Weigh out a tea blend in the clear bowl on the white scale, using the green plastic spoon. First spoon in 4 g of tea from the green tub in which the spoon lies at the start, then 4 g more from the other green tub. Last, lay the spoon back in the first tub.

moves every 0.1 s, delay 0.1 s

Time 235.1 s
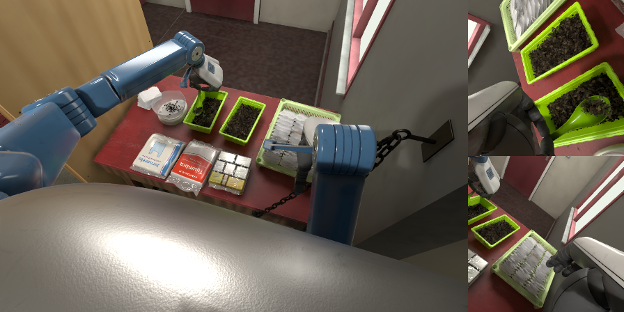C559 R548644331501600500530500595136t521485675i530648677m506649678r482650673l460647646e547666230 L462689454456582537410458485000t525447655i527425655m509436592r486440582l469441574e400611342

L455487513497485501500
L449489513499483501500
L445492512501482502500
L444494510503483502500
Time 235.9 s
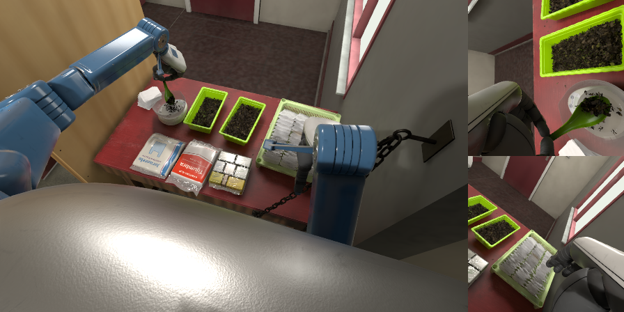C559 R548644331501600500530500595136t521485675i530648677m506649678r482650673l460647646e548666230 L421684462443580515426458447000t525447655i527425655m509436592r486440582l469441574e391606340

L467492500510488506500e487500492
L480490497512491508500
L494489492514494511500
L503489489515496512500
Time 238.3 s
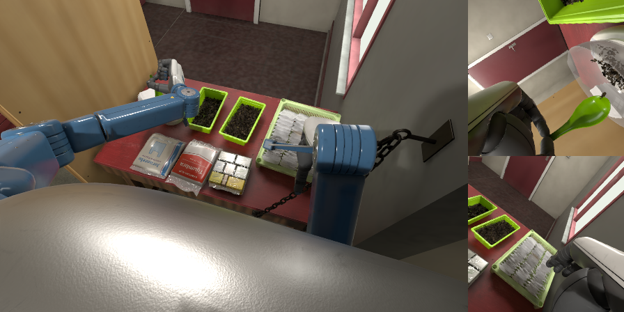C559 R548644331501600500530500595136t521485675i530648677m506649678r482650673l460647646e547666230 L416671451408515535463490407000t525447655i527425655m509436592r486440582l469441574e387620327

L499493513488504489500
L499493515487504487500
L500494516486505486500
L501495515485506486500
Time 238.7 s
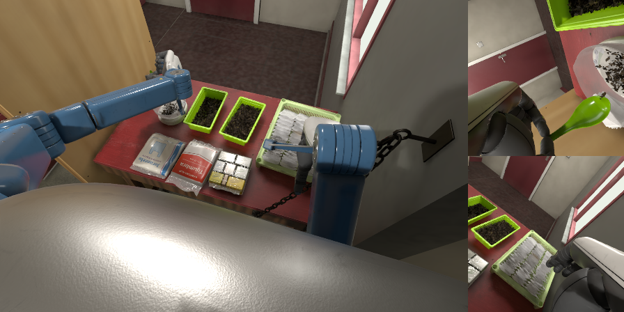C559 R548644331501600500530500595136t521485675i530648677m506649678r482650673l460647646e548666230 L416671456412532535457481411000t525447655i527425655m509436592r486440582l469441574e384616329

L504496512486507486500
L509497508487509487500
L513499504488511487500
L517500502489513488500
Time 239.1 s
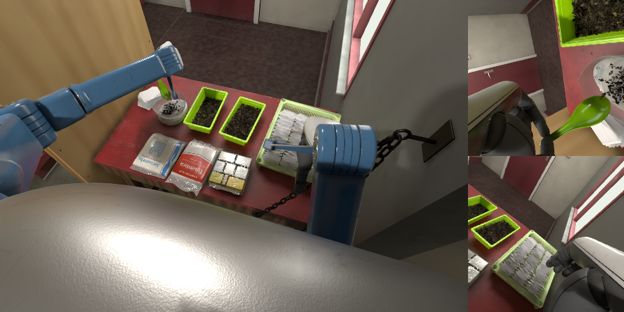C559 R549644331501600500530500595136t521485675i530648677m506649678r482650673l460647646e548666230 L419671461423553536444473421000t525447655i527425655m509436592r486440582l469441574e381610331

L520501500490514488500
L522501499490514488500
L522502498489514488500
L523504498489514489500
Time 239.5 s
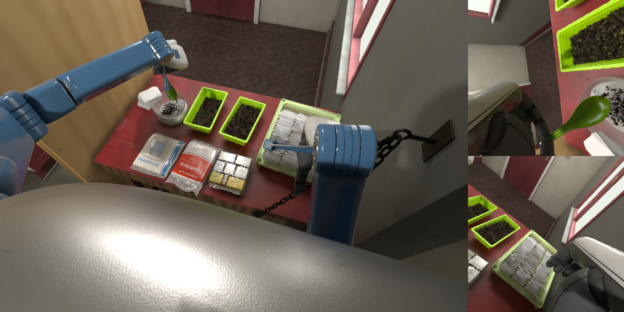C559 R549644331501600500530500595136t521485675i530648677m506649678r482650673l460647646e548666230 L429674462442571540425472440000t525447655i527425655m509436592r486440582l469441574e378604333

L524504498489515489500
L525504497490514488500
L523503497491513489500
L520503497492511491500
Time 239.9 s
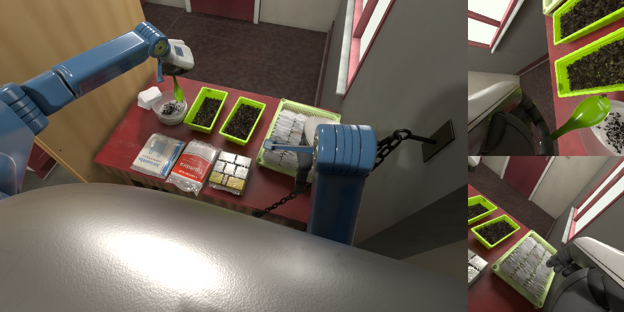C559 R549644331501600500530500595136t521485675i530648677m506649678r482650673l460647646e548666230 L438676461459582539413477458000t525447655i527425655m509436592r486440582l469441574e379602334

L515501497494508493500
L510501497495505495500
L505499498
hold
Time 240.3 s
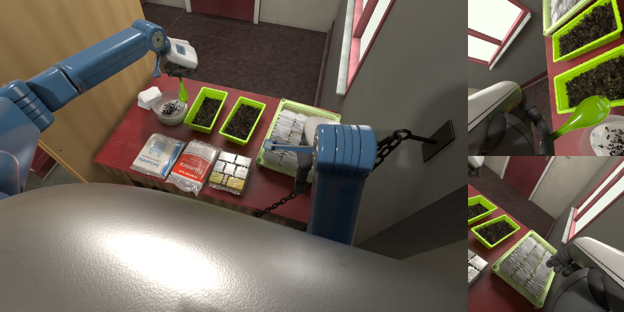C559 R549644331501600500530500595136t521485675i530648677m506649678r482650673l460647646e548666230 L445677461470588536407481469000t525447655i527425655m509436592r486440582l469441574e382602337

L501499498
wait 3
L506499502501501501500
L512500506501503502500
L523502512502505504500
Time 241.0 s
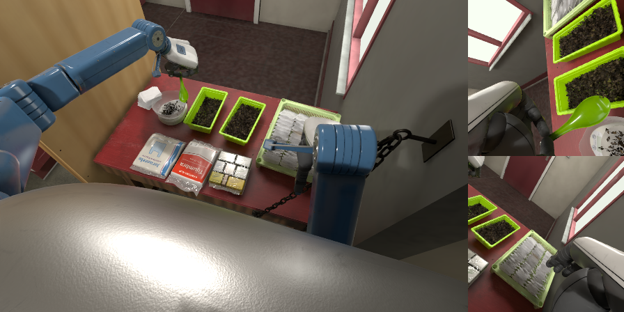C559 R549644331501600500530500595136t521485675i530648677m506649678r482650673l460647646e548666230 L445678461470588536407481469000t525447655i527425655m509436592r486440582l469441574e383602337

L532503517503507506500
L543505521504509508500
L548506524505510509500
L549510522507511509500
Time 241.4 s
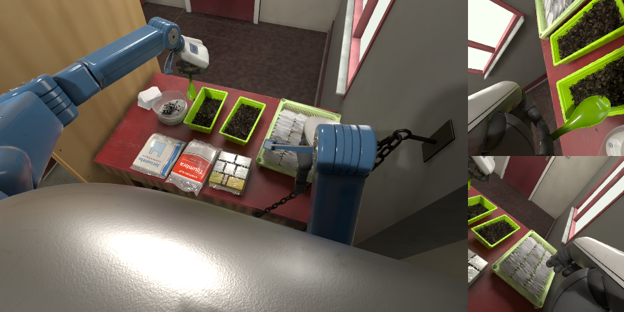C559 R549644331501600500530500595136t521485675i530648677m506649678r482650673l460647646e548666230 L456680468468585542406475477000t525447655i527425655m509436592r486440582l469441574e395604344

L546515517508510508500e549503516
L537520509510509507500
L529523503510507505500
L517526496509505503500
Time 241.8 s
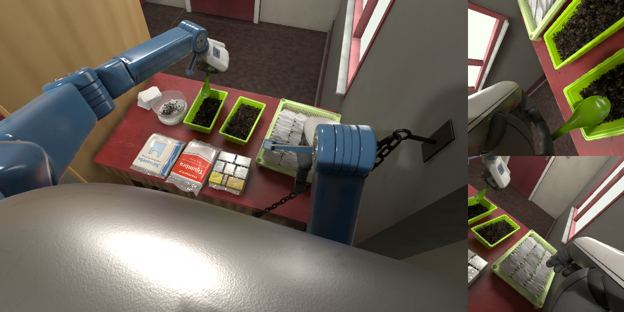C559 R548644331501600500530500595136t521485675i530648677m506649678r482650673l460647646e547666230 L474685477465577553407466487000t525447655i527425655m509436592r486440582l469441574e413605350

L509525492507503501500
L502523488
L500520485
L499515484500501499500
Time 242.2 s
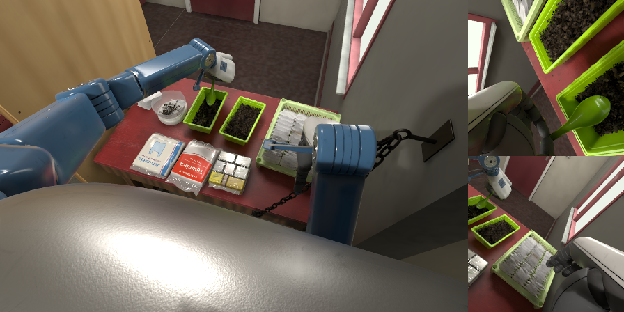C559 R548643331501600500530500595136t521485675i530648677m506649678r482650673l460647646e547666230 L478695476465571561407464488000t525447655i527425655m509436592r486440582l469441574e416611348

L498512483498501500500
L498508485496501500500
L498506485493500501500
L497505486492500501500
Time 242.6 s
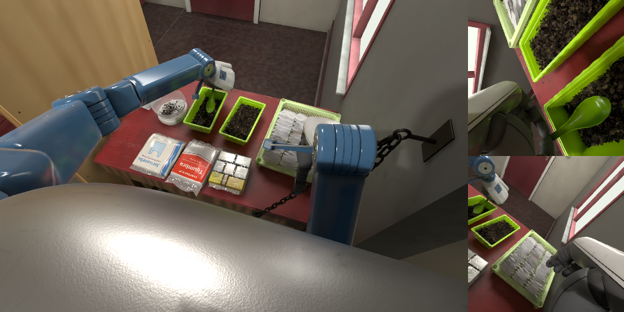C559 R548643331501600500530500595136t521485675i530648677m506649678r482650673l460647646e547666230 L478701470466572560407464490000t525447655i527425655m509436592r486440582l469441574e413613345

L498503486492500501500
L498502486492500501500
L499499488492500501500
L499494491493499501500
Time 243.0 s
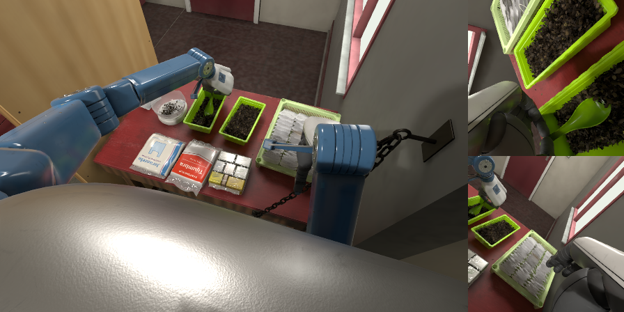C559 R548643331501600500530500595136t521485675i530648677m506649678r482650673l460647646e547666230 L476704464465578551408462495000t525447655i527425655m509436592r486440582l469441574e413612346

L500488494495499502500
L499481496497498502500
L498476498498497502500
L496474499498496502500
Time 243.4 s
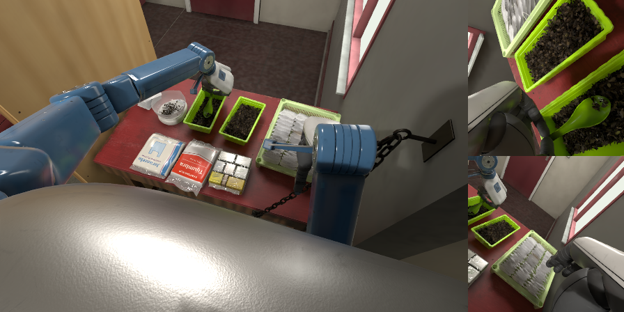C559 R548643331501600500530500595136t521485675i530648677m506649678r482650673l460647646e547666230 L476701461463580546408460496000t525447655i527425655m509436592r486440582l469441574e413610347

L496475500498495502500
L495480500498496501500
L497486500499497500500
L498493498
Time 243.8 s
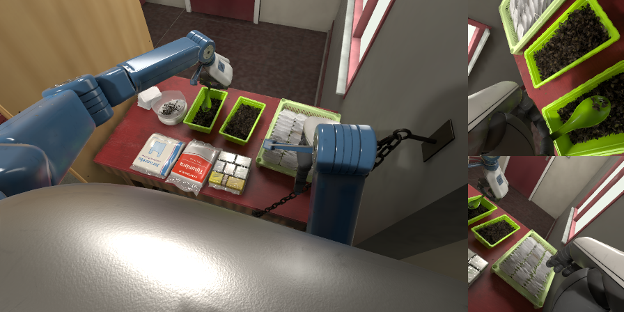C559 R548643331501600500530500595136t521485675i530648677m506649678r482650673l460647646e547666230 L474691462459581542409458492000t525447655i527425655m509436592r486440582l469441574e410606348

hold
hold
hold
hold
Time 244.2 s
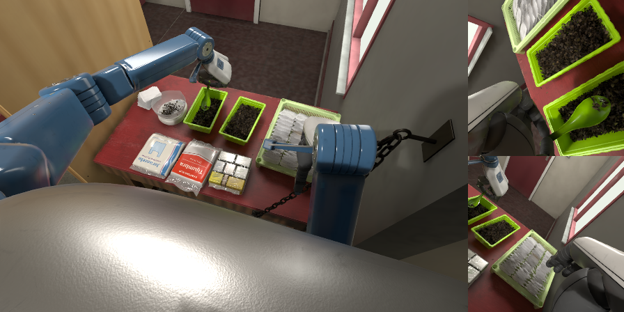C559 R548643331501600500530500595136t521485675i530648677m506649678r482650673l460647646e547666230 L473690461459581541409459491000t525447655i527425655m509436592r486440582l469441574e410606348

L502500501501500500500
L503502503503501500500
L505506505505503499500
L506509506506504499500
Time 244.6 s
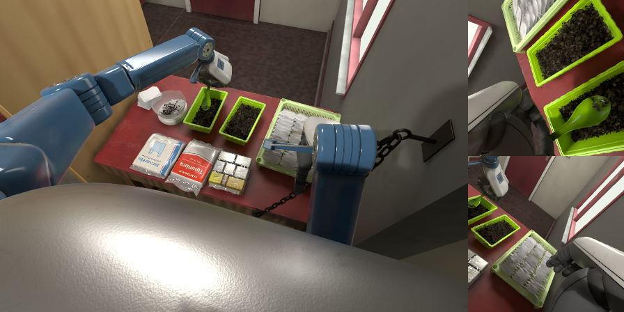C559 R548643331501600500530500595136t521485675i530648677m506649678r482650673l460647646e547666230 L474691463459580544409459491000t525447655i527425655m509436592r486440582l469441574e411607348

L506513505508504498500
L505515503508503498500e502508495
L502516497507503498500
L501513493505502499500
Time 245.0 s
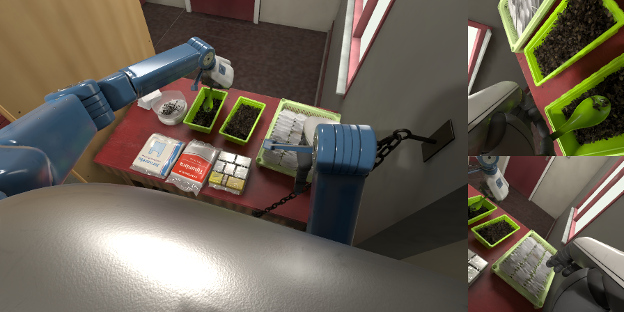C559 R548644331501600500530500595136t521485675i530648677m506649678r482650673l460647646e547666230 L476697465463577552408462491000t525447655i527425655m509436592r486440582l469441574e411610346

L499512488502501500500
L499509487499501500500
L498507486496501500500
L498504486494500500500
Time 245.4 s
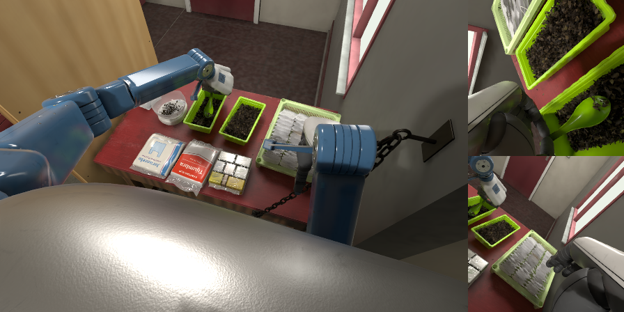C559 R548644331501600500530500595136t521485675i530648677m506649678r482650673l460647646e547666230 L476702462464576554408462492000t525447655i527425655m509436592r486440582l469441574e408613344

L498502486494500500500
L499499487494500501500
L499494490495499501500
L499488493496499502500
